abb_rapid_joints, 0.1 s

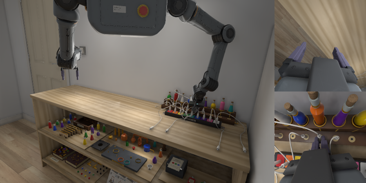R joints 12 73 -110 96 47 -38 104, 165 -526 48, 51 -31 -80, -52 -85 0, 11. L joints 26 10 -7 74 54 -105 -51, 544 347 206, 0 0 -100, 0 -100 0, 94. Torso joints 786. Base. Camera -800 120 479, 94 -22 -28, -21 -98 3
T_ROB_R: MoveAbsJ [11.5,73.3,-109.9,95.9,46.8,-37.5,104.0], vmax, fine, tool0;
T_ROB_R: g_MoveTo 10.5;
T_ROB_L: MoveAbsJ [25.6,10.1,-7.0,74.3,53.8,-105.1,-50.8], vmax, fine, tool0;
T_ROB_L: g_MoveTo 94.0;
Set_torso [786.3];
Set_base [0.0,0.0,0.0];

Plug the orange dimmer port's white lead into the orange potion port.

T_ROB_R: MoveAbsJ [11.9,73.6,-109.7,96.3,45.6,-37.3,104.4], vmax, fine, tool0;
T_ROB_R: g_MoveTo 0.5;
